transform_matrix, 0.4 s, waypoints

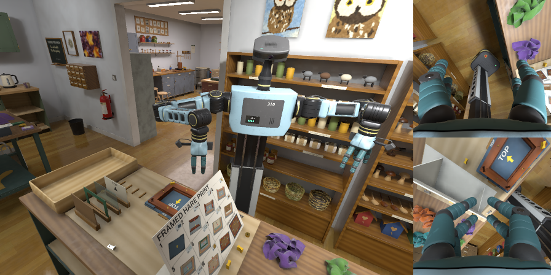R 406 -270 331, 0 0 -100, -99 -15 0, 17, tips 18 -16 131, 19 17 132, -19 17 131, -19 -17 131. L 319 368 374, 0 0 -100, 67 -74 0, 112, tips 19 66 131, 19 -66 131, -19 -66 131, -19 66 131. Base. Camera 1070 -174 787, -90 -9 -42, -12 99 4
right matrix: 0.150 -0.989 0.001 0.406 -0.989 -0.150 -0.002 -0.270 0.002 -0.001 -1.000 0.331; gripper: 0.017; thumb: 0.018 -0.016 0.131; index: 0.019 0.017 0.132; middle: -0.019 0.017 0.131; ring: -0.019 -0.017 0.131
left matrix: 0.742 0.671 -0.002 0.319 0.671 -0.742 -0.001 0.368 -0.002 0.000 -1.000 0.374; gripper: 0.112; thumb: 0.019 0.066 0.131; index: 0.019 -0.066 0.131; middle: -0.019 -0.066 0.131; ring: -0.019 0.066 0.131
base: 0.000 0.000 0.000

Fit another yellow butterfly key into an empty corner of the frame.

right matrix: -0.090 -0.996 0.005 0.458 -0.996 0.090 0.001 -0.171 -0.002 -0.005 -1.000 0.310; thumb: 0.018 -0.017 0.131; index: 0.019 0.017 0.131
left matrix: 0.742 0.671 -0.003 0.319 0.671 -0.742 -0.002 0.369 -0.003 -0.001 -1.000 0.374
